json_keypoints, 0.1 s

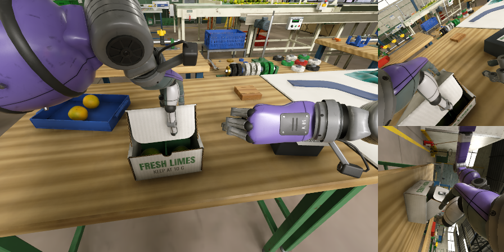R 478 -145 144, 83 33 -45, -27 95 18, 10, tips 15 29 124, 16 64 125, 6 44 74, -10 40 66. L 536 -31 136, -5 -13 -99, -96 28 1, 56, tips 15 2 124, 15 -95 125, 6 -44 71, -10 -41 64. Base. Head -8 38. Camera 213 -12 360, 78 -11 -62, -14 -99 0
{"right": {"points": [378.0, -183.8, 198.6, 481.7, -158.9, 141.5, 473.5, -130.5, 146.9], "thumb": [15.1, 28.9, 124.0], "index": [15.6, 64.0, 125.4], "middle": [6.4, 43.7, 73.9], "ring": [-9.8, 40.2, 65.7]}, "left": {"points": [541.5, -14.9, 255.2, 499.4, -20.0, 136.6, 572.5, -41.4, 136.0], "thumb": [15.5, 1.7, 124.5], "index": [14.8, -95.0, 125.1], "middle": [6.2, -43.8, 71.4], "ring": [-9.9, -40.7, 63.6]}, "base": [0.0, 0.0, 0.000], "head": [-0.139, 0.663]}

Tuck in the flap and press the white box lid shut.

{"right": {"points": [378.3, -183.6, 198.4, 481.9, -158.7, 141.3, 473.8, -130.3, 146.7], "thumb": [15.0, 29.1, 124.0], "index": [15.5, 63.9, 125.3], "middle": [6.4, 43.8, 74.1], "ring": [-9.9, 41.0, 65.0]}, "left": {"points": [518.2, -11.8, 238.5, 497.3, -23.1, 116.9, 556.1, -40.3, 124.0], "thumb": [15.0, -1.0, 124.9], "index": [14.8, -94.0, 126.1], "middle": [6.3, -43.8, 71.6], "ring": [-9.9, -40.5, 62.9]}, "base": [0.1, -0.2, 0.000], "head": [-0.141, 0.665]}
